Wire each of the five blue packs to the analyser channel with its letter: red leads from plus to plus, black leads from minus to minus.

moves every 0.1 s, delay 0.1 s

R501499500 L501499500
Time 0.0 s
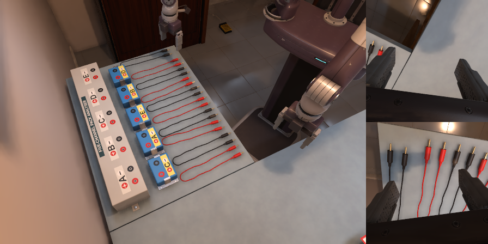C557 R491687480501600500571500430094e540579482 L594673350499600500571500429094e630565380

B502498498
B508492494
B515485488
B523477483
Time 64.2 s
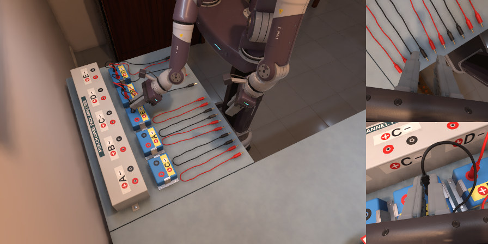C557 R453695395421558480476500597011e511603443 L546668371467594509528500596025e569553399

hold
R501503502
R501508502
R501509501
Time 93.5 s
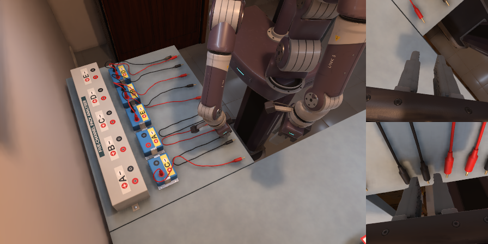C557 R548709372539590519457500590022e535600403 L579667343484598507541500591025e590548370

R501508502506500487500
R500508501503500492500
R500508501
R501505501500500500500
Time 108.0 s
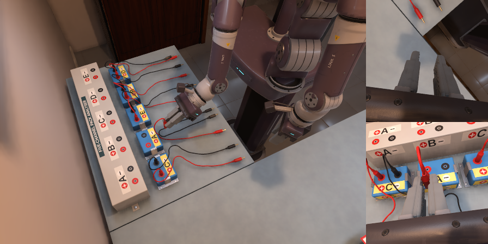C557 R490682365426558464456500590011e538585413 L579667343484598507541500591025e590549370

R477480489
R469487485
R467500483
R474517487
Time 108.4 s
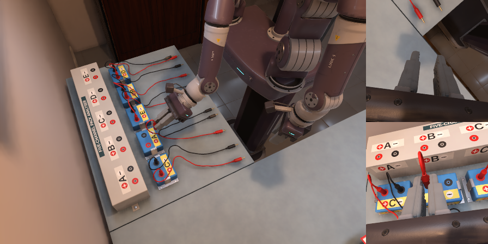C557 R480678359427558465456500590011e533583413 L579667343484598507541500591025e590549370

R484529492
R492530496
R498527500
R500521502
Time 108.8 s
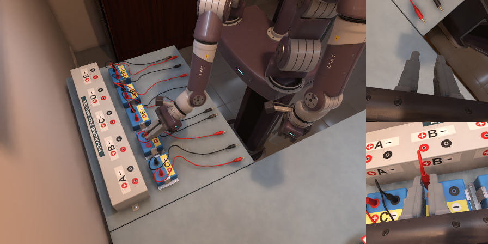C557 R473689355426558465456500590011e527594409 L579667343484598507541500591025e590549370

R501515501
R501508501
hold
hold
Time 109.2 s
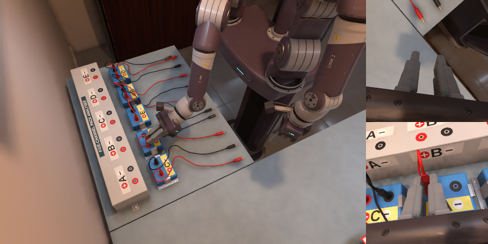C557 R473695355427558464456500590011e526601408 L579667343484598507541500591025e590549370

hold
R501504502
R501508502
R500509501
R500509501
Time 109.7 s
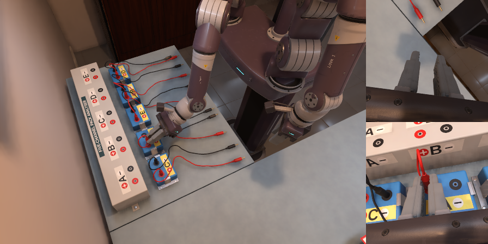C557 R473697356427558464456500590011e526602407 L579667343484598507541500591025e590549370

R501511502
R501513502
R501515501
R500518501
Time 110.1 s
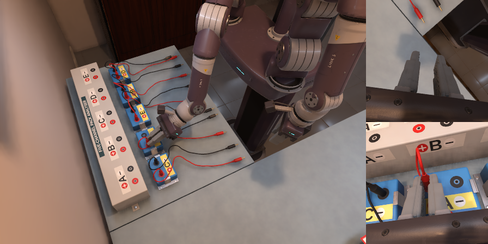C557 R473700356425556464456500590011e526606407 L579667343484598507541500591025e590549370

R500518502
hold
hold
R500520502
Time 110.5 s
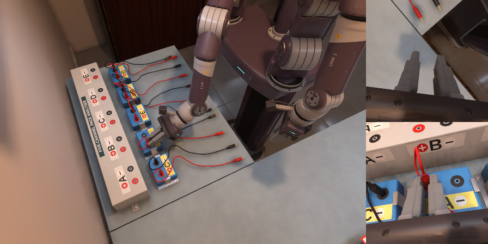C557 R473700356424553463457501590011e527608406 L580667344484598507541501591025e590549370

R500521502
R501521502
hold
R501521502
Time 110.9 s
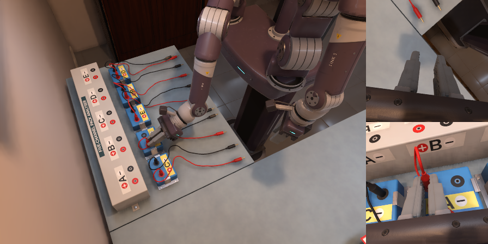C557 R473701355423552463457501590011e527609406 L580667344484598507541501591025e590549370

hold
hold
hold
R501509502
R501498502
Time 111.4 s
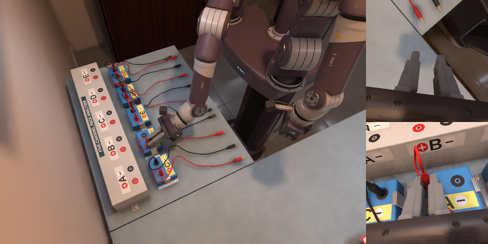C557 R473701355423553463457500590011e527609406 L580667344484598507541501591025e590549370

R501492501
R502488501
R502484501
R503482501
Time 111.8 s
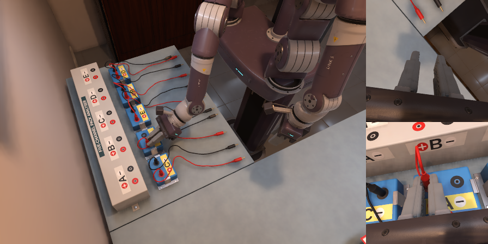C557 R473700355427559465456500590011e526604407 L579667343484599507541500591025e590549370

R510491499499496501500
R515501497500492501500
R518501493500491500500
R521501491500491500500
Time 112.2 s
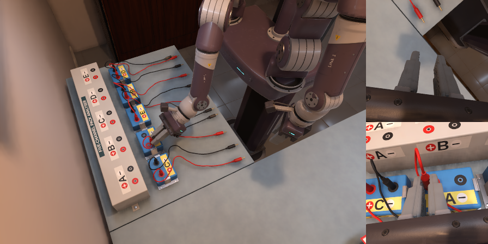C557 R478696354429557459449500586011e528601408 L579667343484598507541500591025e590549370

R521500491500491500500
R515499494500491500500
R499498500500492500500
R484499508499493500500
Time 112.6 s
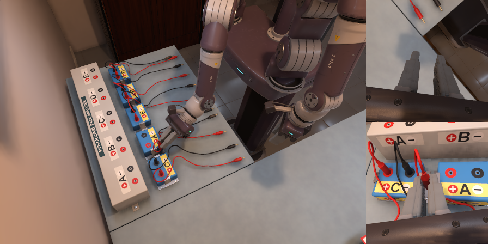C557 R485696351435557450438499579011e531600408 L579667343484598507541500591025e590549370

R477499512499494500500
R475499513500495500500e477497509 Le500500500
R482499510500496500500
R490499507
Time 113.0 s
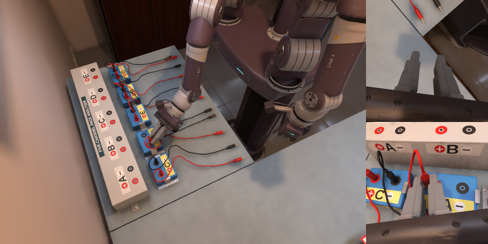C557 R475696355440557444432500573011e522599412 L579667343484598507541500591025e590549370

R496499504500499500500
hold
hold
R499500501
R498501500
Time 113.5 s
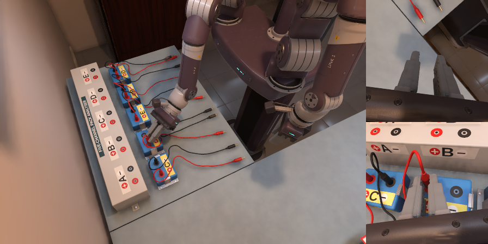C557 R474696356441557443430500572011e520599414 L579667343484598507541500591025e590549370

R499503500
R500505501
R501507501
R501508501
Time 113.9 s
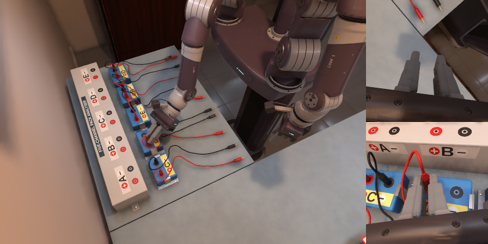C557 R473698356441557443430500572011e519601413 L579667343484598507541500591025e590549370

R501510502
R501513502
R501514502
R500517502
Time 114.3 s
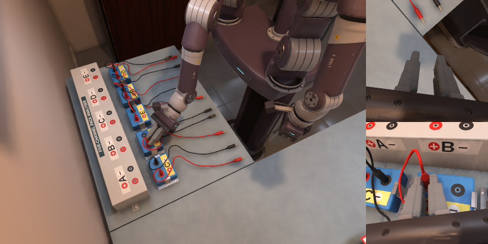C557 R473701356440556442431500572011e519604412 L579667343484598507541500591025e590549370

R501514502
hold
hold
hold
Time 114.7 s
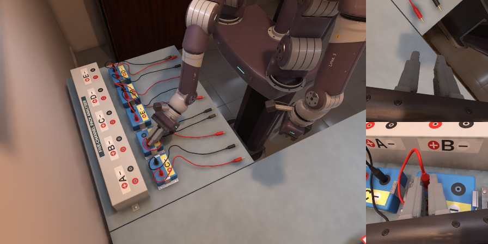C557 R473701356439554442431500572011e519606412 L580667344484598507541501591025e590549370

hold
R501507502
R501501502
R501500502
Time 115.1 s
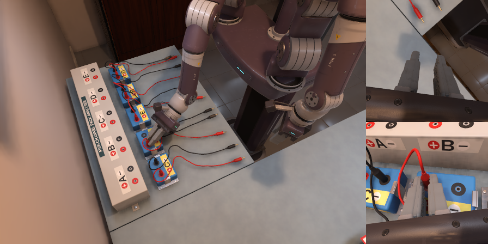C557 R473701356440555442431500572011e519606412 L579667344484598507541500591025e590549370

R501500502501500498514
hold
hold
R500499501
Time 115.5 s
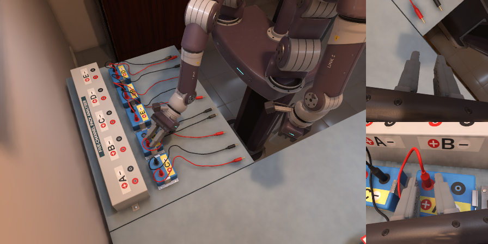C557 R473702356441557443431500572025e519604412 L579667343484598507541500591025e590549370

R501498502
R505493506
R511487511
R516480515
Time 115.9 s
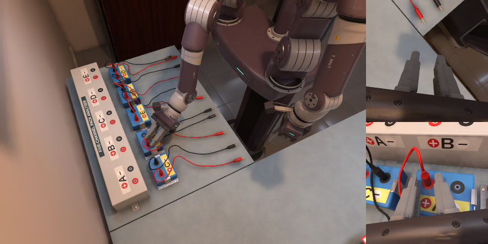C557 R474701357441558443431500572025e519603413 L579667343484598507541500591025e590549370

R518478518501500499500
R517482516504501494500
R516488514507501487500
R521493518508502483500
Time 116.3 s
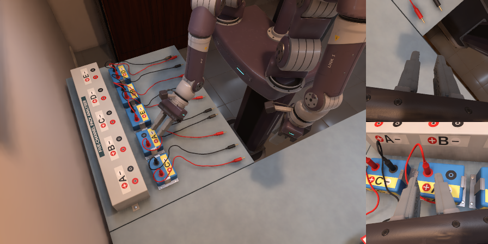C557 R481692363443561445431501572025e523591416 L579667343484598507541500591025e590549370

R528496524510503481500
R536500529511503480500
R542503533512503480500
R544507535513503481500
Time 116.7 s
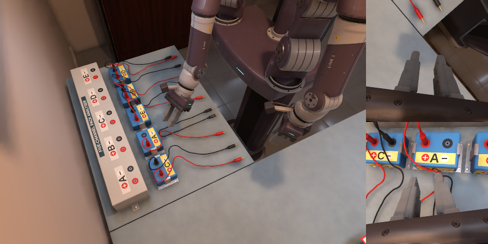C557 R493691373461581457435509575025e526579422 L579667343484598507541500591025e590549370

R543510534513503481500
R543512534513504482500
R543514534513504482500
R541515532514504482500
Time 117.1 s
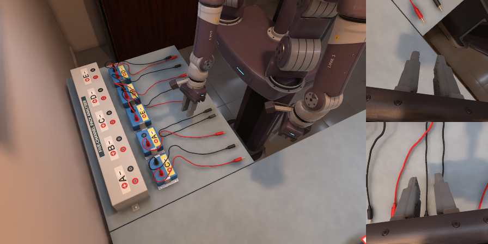C557 R512695388483596476442510581025e530573423 L579667343484598507541500591025e590549370

R537516530515504482500
R530516523514504483500
R522514517513504485500
R514513512512504487500
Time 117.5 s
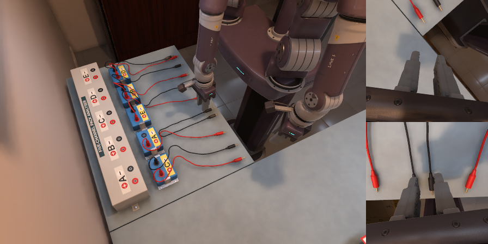C557 R527701400507600497449506586025e528576417 L579667343484598507541500591025e590549370

R508511508511503488500
R504506505507502493500
hold
hold
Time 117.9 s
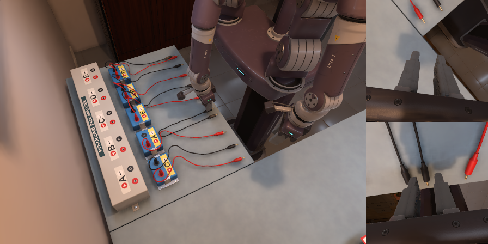C557 R532706404522597512454500589025e524582411 L579667343484598507541500591025e590549370

R502503501503500494497
R504506501506501488500
R503508501506501486500
R502508501506501486500
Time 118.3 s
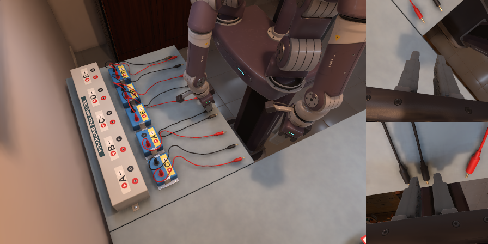C557 R533707404531594516455499589022e521586410 L579667343484598507541500591025e590549370

R502508501506501486500
R502508501506501488500
R501508501503501493500
R500508501
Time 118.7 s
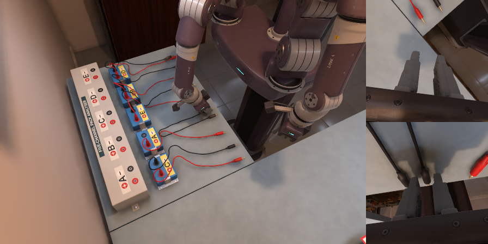C557 R533711404549583525456499590022e514597408 L579667343484598507541500591025e590549370

R500505501500500499500
R501502501500500500478
hold
hold
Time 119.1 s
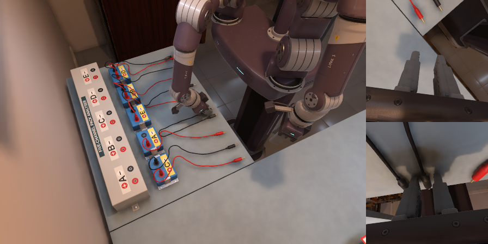C557 R533713404552582525456500590016e513600408 L579667343484598507541500591025e590549370

hold
hold
R501497501
R501490502499500501500
R500479501495500503500
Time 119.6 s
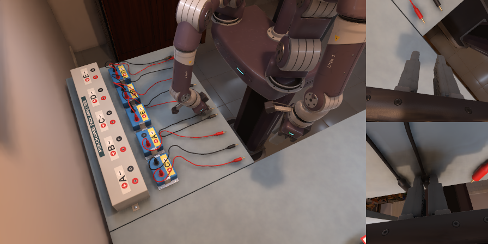C557 R533713404552582525456500590011e513599408 L579667343484598507541500591025e590549370

R499471501491501506500
R497463500488501509500
R495457497485501512500
R491454493483502514500
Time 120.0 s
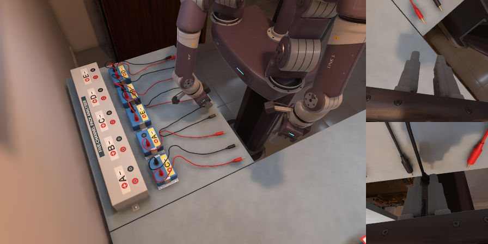C557 R533701403544589514457507590011e516583414 L579667343484598507541500591025e590549370

R486453491482502517500
R480455486482502520500
R474458481481503523500
R466464476482505526500
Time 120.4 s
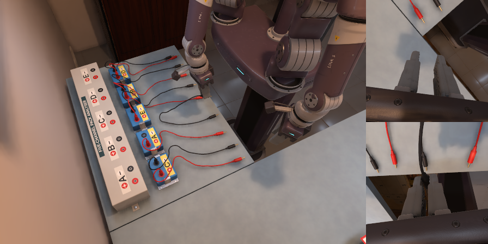C557 R526680398520597486456521587011e526560430 L579667343484598507541500591025e590549370

R460470473484506529500
R456480470487508531500
R455490469490510531500
R458501471493511529500
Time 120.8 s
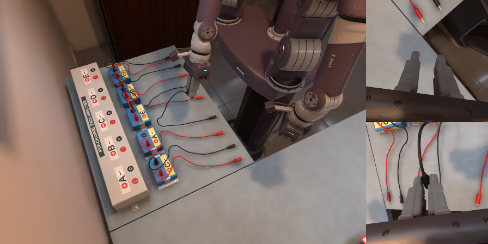C557 R510668386477590463454523586011e536556440 L579667343484598507541500591025e590549370

R463509474496511526500
R470515480499511522500
R476520485501511518500
R482522490502510515500
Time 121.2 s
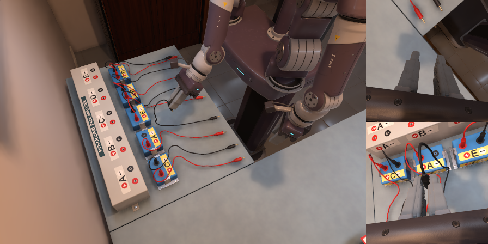C557 R493671375439572466462512592011e537568427 L579667343484598507541500591025e590549370

R487523494502509513500
R492520497502507509500
R496516499502505506500
R498509500
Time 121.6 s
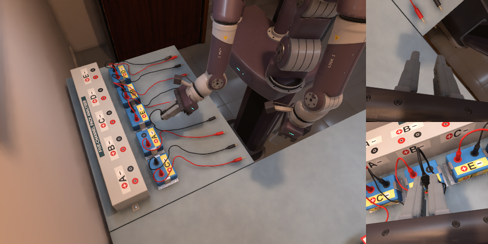C557 R487680372423559478474502596011e538583414 L579667343484598507541500591025e590549370

R500503500
R500501501500500500500
hold
R498497500
